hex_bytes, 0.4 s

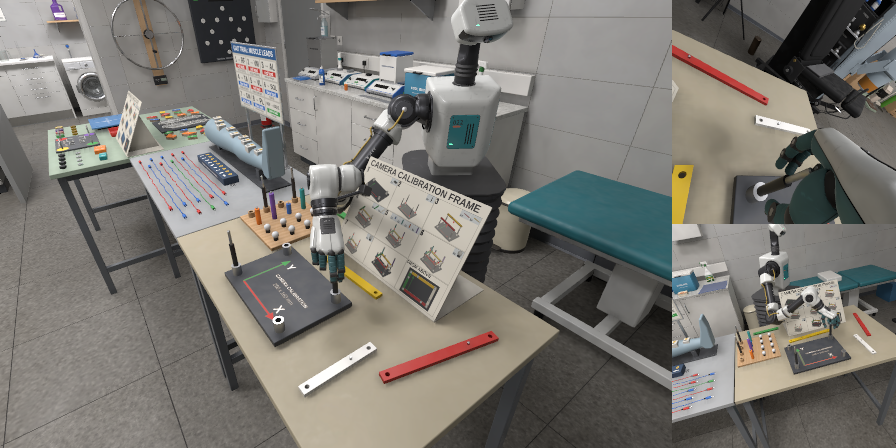R -22 555 702, -1 100 -1, 10 -1 -99, 36, tips 16 22 124, 24 73 125, 6 73 125, -10 40 66, -21 39 60. Base. Camera 1466, -2 52 86, 100 4 0

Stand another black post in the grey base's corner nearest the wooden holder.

8018017D98028057AA9FE800800800800800800800800800800800800800800800800800800
